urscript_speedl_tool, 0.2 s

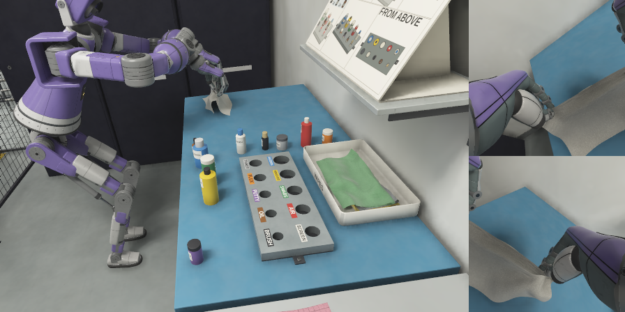R -114 500 1342, 2 100 0, 99 -2 11, 0, tips 9 49 121, 21 48 125, 4 62 124, -13 52 122. L -135 501 1521, 2 100 0, -99 2 -12, 0, tips 18 -47 121, 23 -59 126, 4 -53 123, -12 -52 122. Base. Camera 597, -4 52 85, 100 8 0

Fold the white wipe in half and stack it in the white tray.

speedl(in_tool([-0.001, -0.002, -0.094, -0.06, 0.00, 0.02]), a=5) # right
rq_move(255) # right
set_thumb([0.000, 0.000, 0.000]) # right
set_index([0.000, 0.000, 0.000]) # right
set_middle([0.000, 0.000, 0.000]) # right
set_ring([0.000, -0.005, 0.000]) # right
speedl(in_tool([0.001, 0.002, -0.099, 0.06, 0.02, 0.00]), a=5) # left
rq_move(255) # left
set_thumb([0.000, 0.000, 0.000]) # left
set_index([0.000, 0.000, 0.000]) # left
set_middle([0.000, 0.000, 0.000]) # left
set_ring([0.000, 0.000, 0.000]) # left
set_base([0.000, 0.000, 0.00])
